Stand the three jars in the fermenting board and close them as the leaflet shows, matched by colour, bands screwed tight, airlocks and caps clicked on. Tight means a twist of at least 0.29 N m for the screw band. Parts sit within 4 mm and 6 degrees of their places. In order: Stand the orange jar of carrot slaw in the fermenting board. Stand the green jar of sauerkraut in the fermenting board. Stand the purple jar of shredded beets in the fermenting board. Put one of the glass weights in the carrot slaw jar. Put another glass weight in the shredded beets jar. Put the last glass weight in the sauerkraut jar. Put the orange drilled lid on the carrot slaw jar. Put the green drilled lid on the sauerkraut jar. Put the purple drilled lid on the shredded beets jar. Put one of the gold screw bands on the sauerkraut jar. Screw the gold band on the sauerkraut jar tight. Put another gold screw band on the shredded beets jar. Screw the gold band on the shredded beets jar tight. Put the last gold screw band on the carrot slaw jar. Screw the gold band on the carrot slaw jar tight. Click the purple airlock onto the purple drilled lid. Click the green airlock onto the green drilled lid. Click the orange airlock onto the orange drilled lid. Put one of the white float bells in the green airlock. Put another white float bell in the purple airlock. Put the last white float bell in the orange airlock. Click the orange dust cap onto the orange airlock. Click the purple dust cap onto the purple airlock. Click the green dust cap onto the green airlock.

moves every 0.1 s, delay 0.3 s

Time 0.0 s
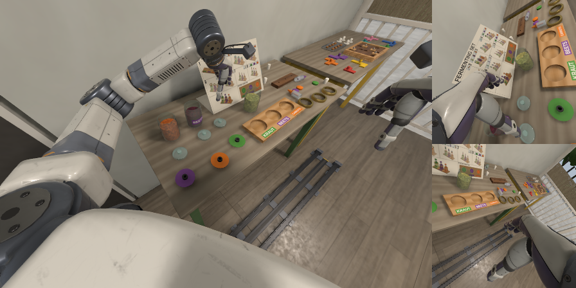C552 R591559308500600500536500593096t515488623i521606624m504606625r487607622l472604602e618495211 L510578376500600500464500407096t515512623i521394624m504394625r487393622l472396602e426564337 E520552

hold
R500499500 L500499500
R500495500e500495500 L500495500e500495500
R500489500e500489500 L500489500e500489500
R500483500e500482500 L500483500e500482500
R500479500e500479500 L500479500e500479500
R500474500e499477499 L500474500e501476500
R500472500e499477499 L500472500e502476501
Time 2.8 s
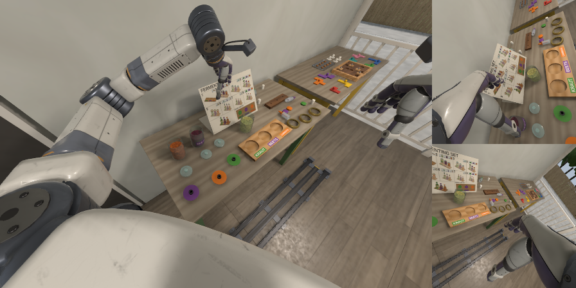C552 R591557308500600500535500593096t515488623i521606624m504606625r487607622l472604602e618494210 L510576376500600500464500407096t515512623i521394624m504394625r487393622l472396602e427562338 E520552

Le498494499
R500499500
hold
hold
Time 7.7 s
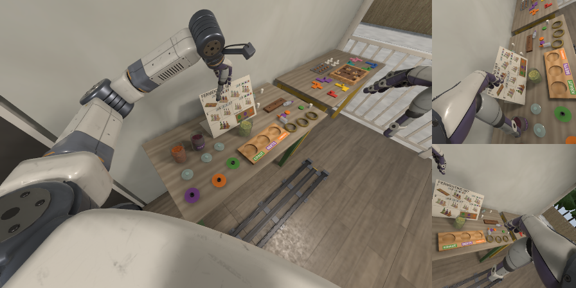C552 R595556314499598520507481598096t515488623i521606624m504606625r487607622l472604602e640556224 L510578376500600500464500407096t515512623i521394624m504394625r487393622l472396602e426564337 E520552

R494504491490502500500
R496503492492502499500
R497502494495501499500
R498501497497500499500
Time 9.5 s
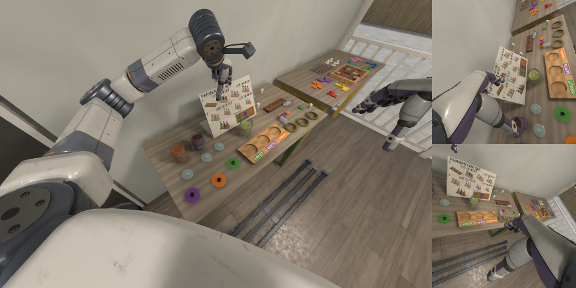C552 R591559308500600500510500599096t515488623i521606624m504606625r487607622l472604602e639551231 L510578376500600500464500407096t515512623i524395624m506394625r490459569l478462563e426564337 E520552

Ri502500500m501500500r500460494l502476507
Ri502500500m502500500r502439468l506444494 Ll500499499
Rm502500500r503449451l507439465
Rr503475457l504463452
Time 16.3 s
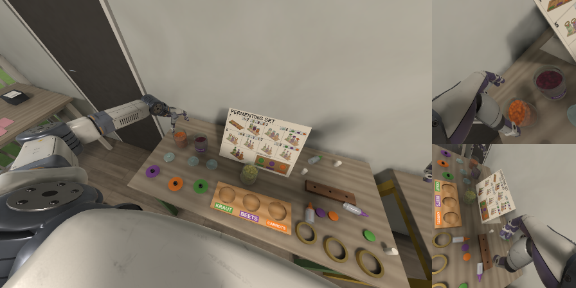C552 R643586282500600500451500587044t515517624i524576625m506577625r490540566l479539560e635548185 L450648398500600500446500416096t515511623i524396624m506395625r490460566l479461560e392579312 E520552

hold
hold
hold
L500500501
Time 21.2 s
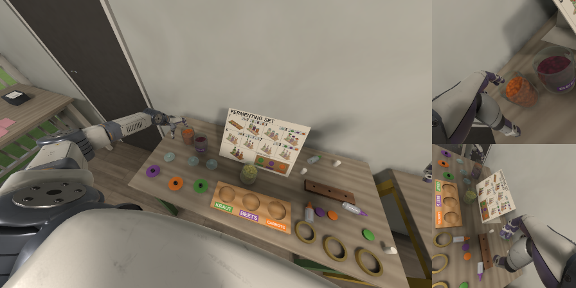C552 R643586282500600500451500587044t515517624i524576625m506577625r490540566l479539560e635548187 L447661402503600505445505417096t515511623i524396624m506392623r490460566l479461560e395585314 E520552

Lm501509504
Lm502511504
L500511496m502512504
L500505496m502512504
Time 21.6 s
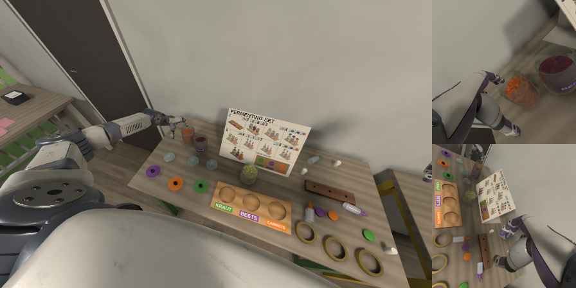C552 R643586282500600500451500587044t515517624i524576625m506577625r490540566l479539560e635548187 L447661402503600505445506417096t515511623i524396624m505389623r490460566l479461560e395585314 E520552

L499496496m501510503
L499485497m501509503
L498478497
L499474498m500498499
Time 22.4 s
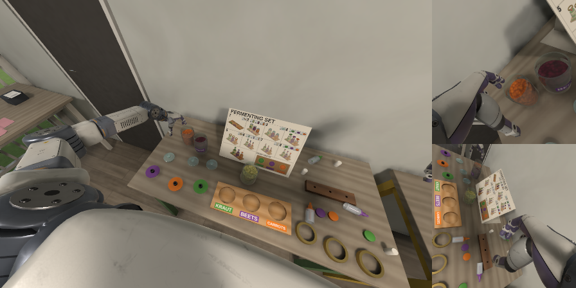C552 R643586282500600500451500587044t515517624i524576625m506577625r490540566l479539560e635548186 L447652399500600500444500417096t515511623i524396624m507400627r490460566l479461560e392580312 E520552

hold
hold
L506499503
L513499508
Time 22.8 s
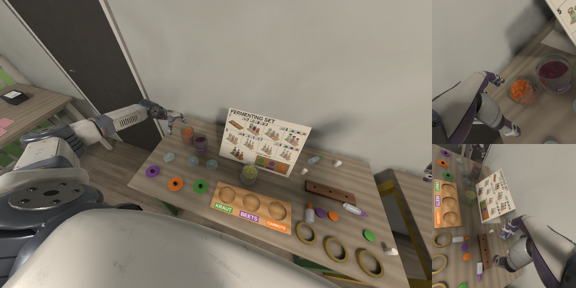C552 R643586282500600500451500587044t515517624i524576625m506577625r490540566l479539560e635548185 L447652398500600500444500417096t515511623i524396624m507396625r490460566l479461560e392580311 E520552

L521499514
L523500517
L523500516
L518500512
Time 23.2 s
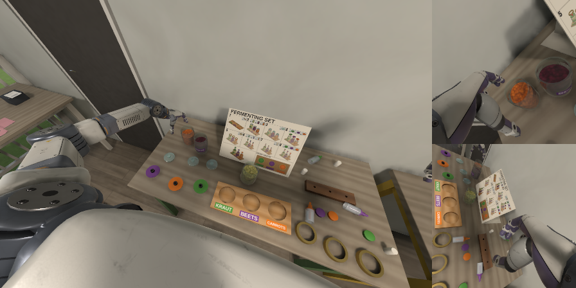C552 R643586282500600500451500587044t515517624i524576625m506577625r490540566l479539560e635548186 L452651402500600500444500417096t515511623i524396624m507395625r490460566l479461560e396582315 E520552

L510499506
hold
hold
hold
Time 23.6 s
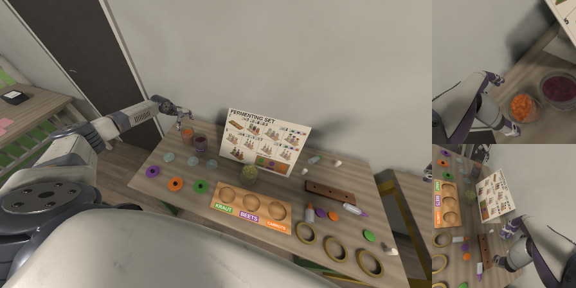C552 R643586282500600500451500587044t515517624i524576625m506577625r490540566l479539560e634548186 L458651406500600500444500417096t515511623i524396624m507395625r490460566l479461560e402584319 E520552

hold
hold
hold
hold
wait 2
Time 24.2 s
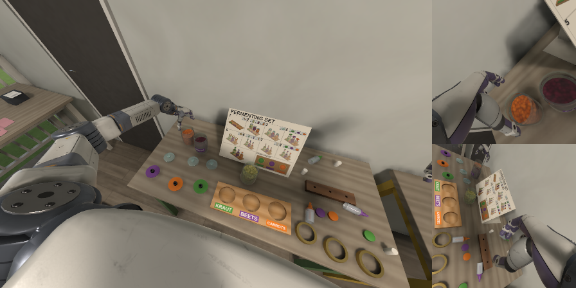C552 R643586282500600500451500587044t515517624i524576625m506577625r490540566l479539560e635548186 L458651406500600500444500417096t515511623i524396624m507395625r490460566l479461560e402584319 E520552

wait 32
L499509497
L498518494501499500500
L498527495
L499529498
L500527500
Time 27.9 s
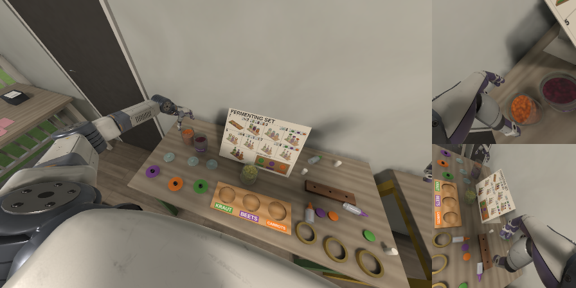C552 R643586282500600500451500587044t515517624i524576625m506577625r490540566l479539560e635548186 L458654405500600500445500417096t515511623i524396624m507395625r490460566l479461560e402585318 E520552

L500521500
L500511500
hold
L500500500
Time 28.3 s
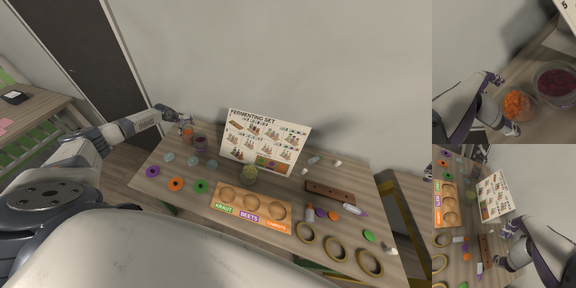C552 R643586282500600500451500587044t515517624i524576625m506577625r490540566l479539560e635548185 L458664405500600501445500416096t515511623i524396624m507395625r490460566l479461560e405590318 E520552

hold
hold
Lt500496501i500502501m500503500
Lt500483501i500515501m500513500
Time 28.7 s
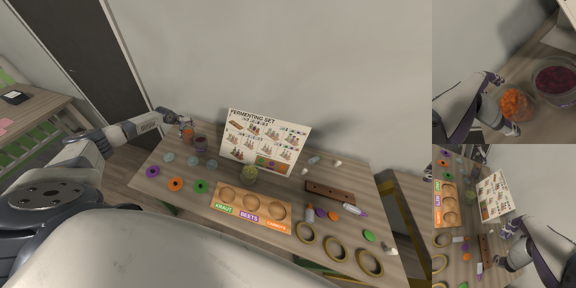C552 R643586282500600500451500587044t515517624i524576625m506577625r490540566l479539560e635548186 L458665405500600501445500416096t515511623i524396624m507395625r490460566l479461560e405590318 E520552

hold
Lt500487500i500511500m500513500
Lt500497500i500500499m500502500
Lt500482501i499507501m500507500r500499498l500500498
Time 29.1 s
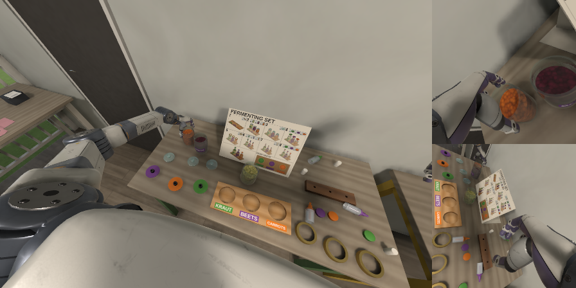C552 R643586282500600500451500587044t515517624i524576625m506577625r490540566l479539560e635548186 L458666405500600501445500416076t515499624i524408625m507407625r490460566l479461560e405590318 E520552

Lt501466498i499515501m499514499r500500497
Lt502456494i498520501m499519498l501500497
Li498520500r500500497
Lt503458492i498522499m500520497r500500497l501499497
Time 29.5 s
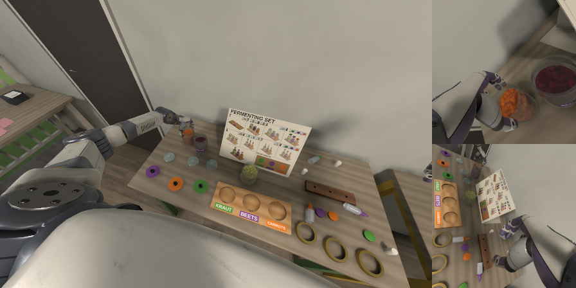C552 R643586282500600500451500587044t515517624i524576625m506577625r490540566l479539560e635548186 L458666405500600501445500416074t515497625i524409626m506409625r490460564l478461558e405590318 E520552

Lr500500497
Lr500500497l500500498
Li499521499r500500497l500500498
L500493500
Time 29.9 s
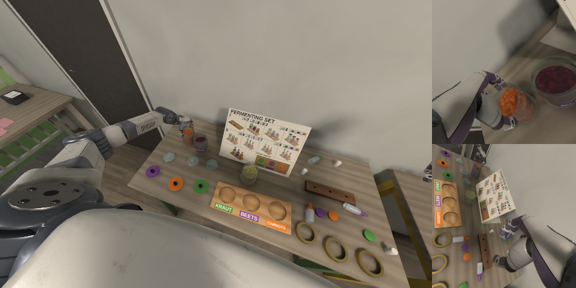C552 R643586282500600500451500587044t515517624i524576625m506577625r490540566l479539560e635548186 L458665405500600501445500416072t515496625i523409626m506409625r490460561l479460555e405590318 E520552

L500484500r500499498l500499498e493490502
L500467501
L500451500
L502441498r499499499l500499499
L504439495500501500500
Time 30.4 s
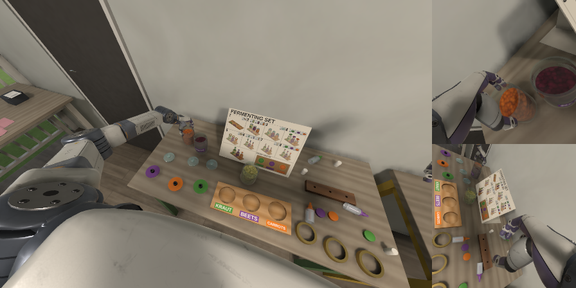C552 R643586282500600500451500587044t515517624i524576625m506577625r490540566l479539560e635548185 L458660404500600500445500416072t515496624i524409626m506409625r491459558l479459552e403587317 E520552

L511444489500503500500
L520449482500505499500r500499499
L530460473499508500500
L537470466499510500500e496490500
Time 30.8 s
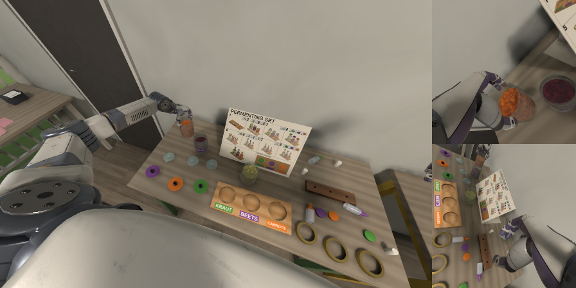C552 R643586282500600500451500587044t515517624i524576625m506577625r490540566l479539560e635548185 L459638403500600501444501417072t515496624i524409626m506409625r490458557l478458551e397579317 E520552

L541482461499510500500e500494502
L543490459500511500500
L543496459500511500500
L543499460500511499500
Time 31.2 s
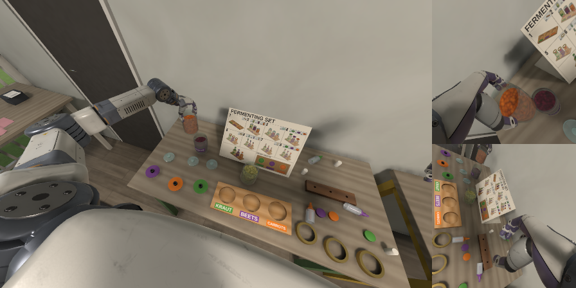C552 R643586282500600500451500587044t515517624i524576625m506577625r490540566l479539560e635548185 L473626391500600501435500424072t515496624i524409626m506409625r490458556l478458551e395575317 E520552

L544501460499511499500
L544502459499511500500
L544501459500511500500
L544500459500511500500
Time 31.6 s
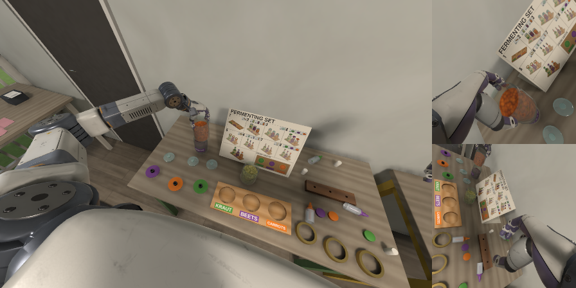C552 R643586282500600500451500587044t515517624i524576625m506577625r490540566l479539560e635548185 L487626377500600501425501433072t515496624i524409626m506409625r490458556l478458551e398578318 E520552

L543500459499511500500e522511511
L543500459499511500500e526511512
L544501459500511499500e528511512
L543501460500511499500
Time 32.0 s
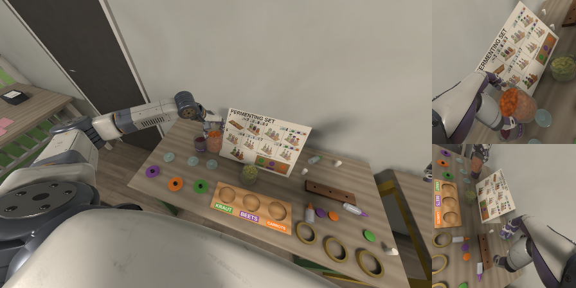C552 R643586282500600500451500587044t515517624i524576625m506577625r490540566l479539560e635548185 L506627358500600500415500447072t515496624i524409626m506409625r490458556l478458551e406583322 E520552

L543501460500511500500
L543500460500511500500
L543500459500511500500
L543501459500511500500
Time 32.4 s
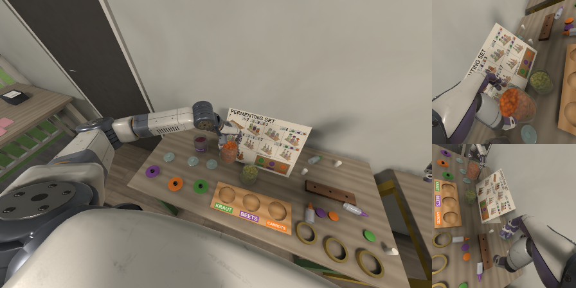C552 R643586282500600500451500587044t515517624i524576625m506577625r490540566l479539560e635548185 L523628342500600500408500461072t515496624i524409626m506409625r490458556l478458551e419588327 E520552

L543501459500511500500
L543501460500511500500
L543500460500511499500e547507502
L543501460500511499500e547505500
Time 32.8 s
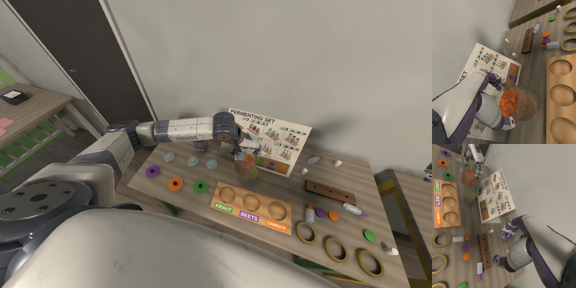C552 R643586282500600500451500587044t515517624i524576625m506577625r490540566l479539560e635548185 L540629326500600500403500475072t515496624i524409626m506409625r490458556l478458551e435593329 E520552

L543503459500511499500e548506496
L543506459500511500500e548507493
L541513461500510500500e546509489
L538520464500509500500e541510486
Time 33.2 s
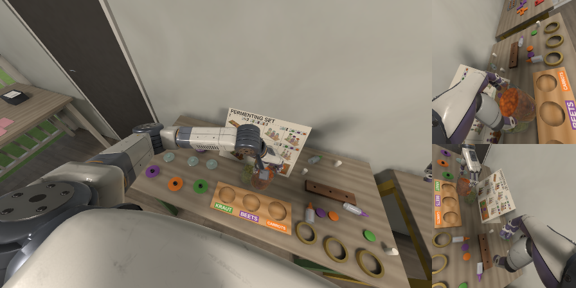C552 R643586282500600500451500587044t515517624i524576625m506577625r490540566l479539560e635548185 L557631310500600500401500490072t515496624i524409626m506409625r490458556l478458551e454596329 E520552

L532531469500508499500e532513483
L524540476500506499500
L513541486500504499500
L505535494i497522499r500499499
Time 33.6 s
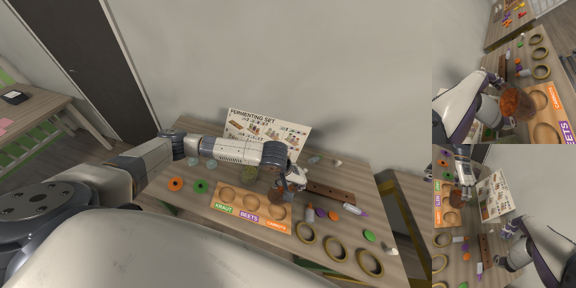C552 R643586282500600500451500587044t515517624i524576625m506577625r490540566l479539560e634548186 L572639296500600500400500503072t515496624i524409626m506409625r490458556l478458551e470600323 E520552

L500522500
hold
hold
hold
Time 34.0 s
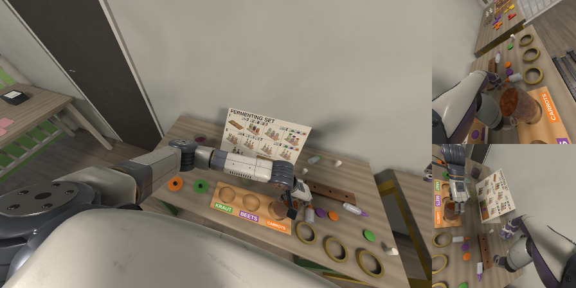C552 R643586282500600500451500587044t515517624i524576625m506577625r490540566l479539560e634548186 L576653292500600500400500506072t515496624i523409626m506409625r490457556l478458551e473606318 E520552

L500498499
L499500499
L497504499
L496509499
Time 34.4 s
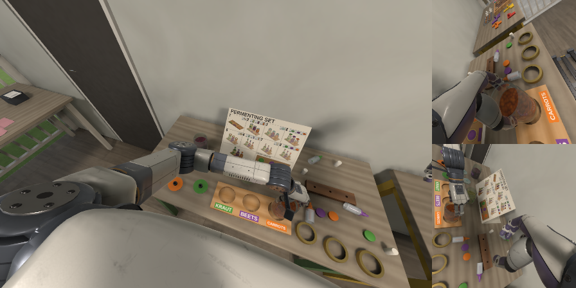C552 R643586282500600500451500587044t515517624i524576625m506577625r490540566l479539560e634548186 L576654292500600500400500506072t515496624i523409626m506409625r490457556l478458551e472606318 E520552

L497514500
L498516500
L499515499
L500511499
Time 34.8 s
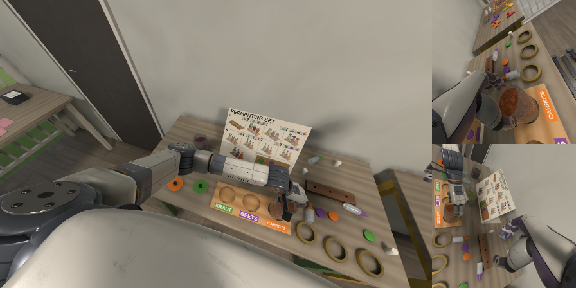C552 R643586282500600500451500587044t515517624i524576625m506577625r490540566l479539560e635548185 L575659292500600500400500506072t515496624i523409626m506409625r490457556l478458551e472608317 E520552

L500505499
hold
hold
Lt501463495i499520499m501518497
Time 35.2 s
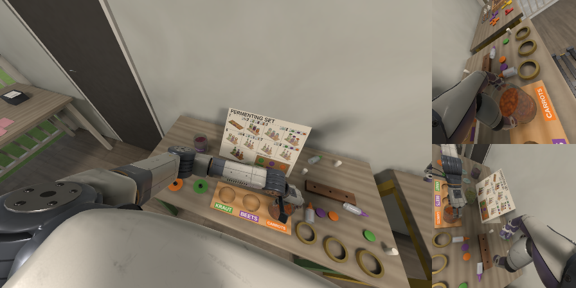C552 R643586282500600500451500587044t515517624i524576625m506577625r490540566l479539560e634548185 L575663292500600500400500506072t515496624i523409626m506409625r490457556l478458551e471610315 E520552

L500499500t500483499i500509500m501508499
Lt500501500i500499500m500499500
Lt500502500i499497500m499497500
Lt500504500i499495500m499496500
Lt500513499i500489499m500487500r500501502l500501502
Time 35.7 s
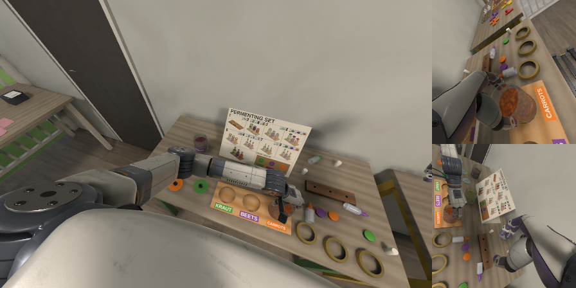C552 R643586282500600500451500587044t515517624i524576625m506577625r490540566l479539560e635548185 L575663292501600500400501506073t515497624i524408626m506409625r490457556l478458551e471610315 E520552

Lt501515498i501490499r500502506l500501503
Lt500509499m501492500r500501505l501503504
Lr500501503l501501505
L499501500t500498500r500502504l500500503
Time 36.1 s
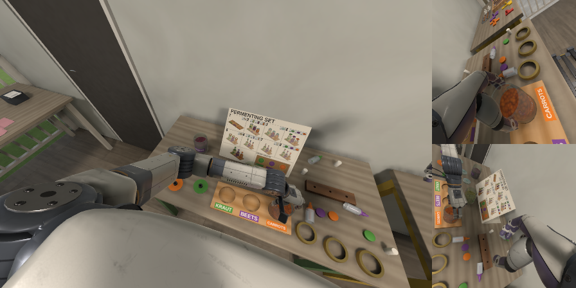C552 R643586282500600500451500587044t515517624i524576625m506577625r490540566l479539560e635548186 L575663292501600500400501506093t515507624i523399625m505399626r490458557l478459552e471610316 E520552

Ll500500503
Lr500501503
Lr500500502
Ll500500501
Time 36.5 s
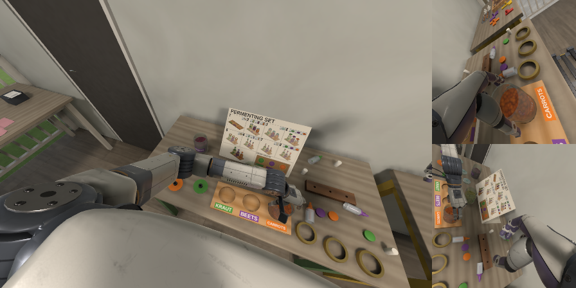C552 R643586282500600500451500587044t515517624i524576625m506577625r490540566l479539560e635548186 L575663292500600500400500506096t515511623i524395625m506395625r490460563l478460557e471610315 E520552

Lr500499501
Lr500499501
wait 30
L499488502
L497476506500499500500
L489469519500497500500
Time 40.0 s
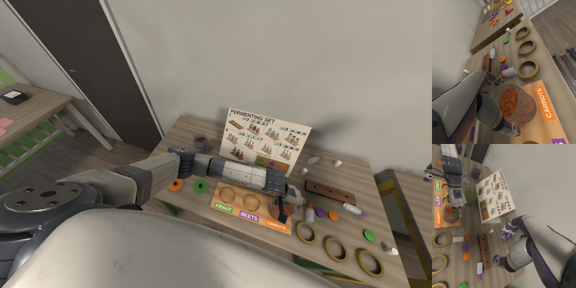C552 R643586282500600500451500587044t515517624i524576625m506577625r490540566l479539560e635548186 L575663292500600500400500506096t515511623i524395625m506395625r490460566l478461559e471610315 E520552

L479472533500494500500e478484520
L472480545500492500500
L468490550500492500500
L467498551500492501500
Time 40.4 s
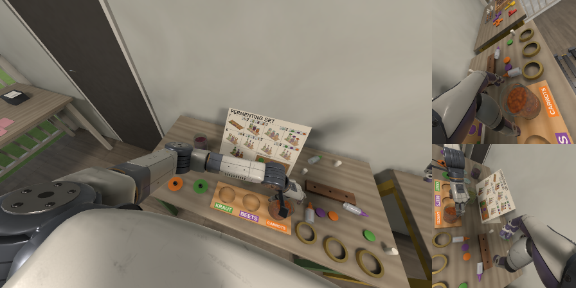C552 R643586282500600500451500587044t515517624i524576625m506577625r490540566l479539560e634548186 L569652301501600500400501501096t515511623i524395625m506395625r490460566l478461559e466605321 E520552

L468500551500492501500
L469502551500491500500
L470502549500491500500
L474503541500493500500
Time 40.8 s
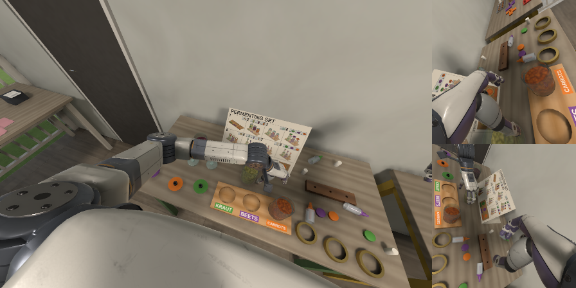C552 R643586282500600500451500587044t515517624i524576625m506577625r490540566l479539560e635548185 L559650319500600500400500491096t515511623i524395625m506395625r490460566l478461559e453601326 E520552

L480501531500495500500
L489501517
hold
hold
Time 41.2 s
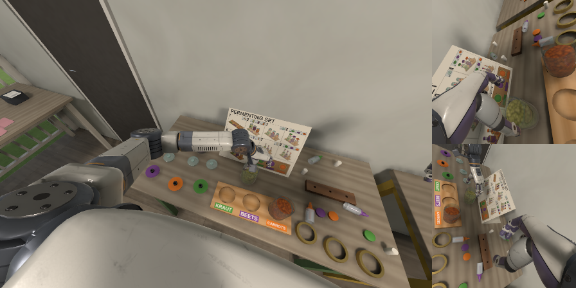C552 R643586282500600500451500587044t515517624i524576625m506577625r490540566l479539560e635548185 L548651336500600500402500481096t515511623i524395625m506395625r490460566l478461559e442598327 E520552

hold
L500500500
hold
hold
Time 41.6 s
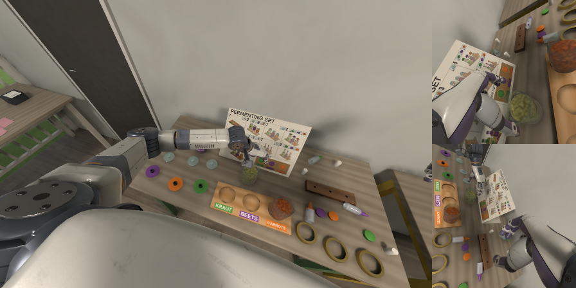C552 R643586282500600500451500587044t515517624i524576625m506577625r490540566l479539560e635548186 L547651337500600500402500480096t515511623i524395625m506395625r490460566l478461559e441598328 E520552

hold
hold
hold
hold
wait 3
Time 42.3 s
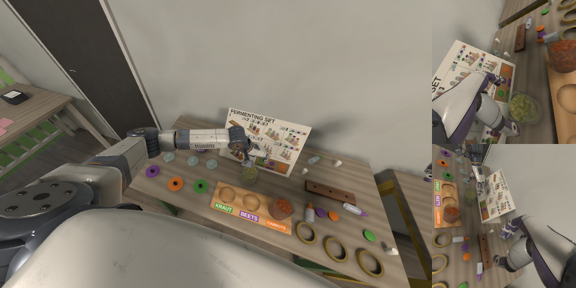C552 R643586282500600500451500587044t515517624i524576625m506577625r490540566l479539560e635548186 L547651337500600500402500481096t515511623i524395625m506395625r490460566l478461559e441598328 E520552

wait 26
L499509500
L499518499500499501500e501504497
L499526499
L500527500
L500525500
L500519500
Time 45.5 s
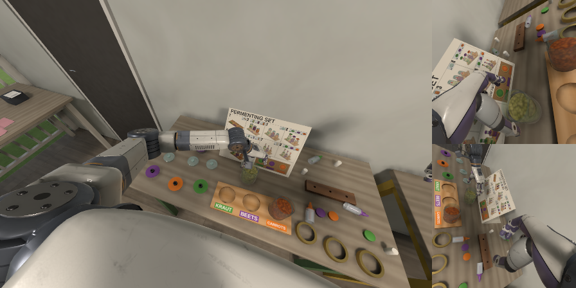C552 R643586282500600500451500587044t515517624i524576625m506577625r490540566l479539560e635548186 L547656337499600500402500480096t515511623i524395625m506395625r490460566l478461559e442599327 E520552

L500511500
hold
hold
hold
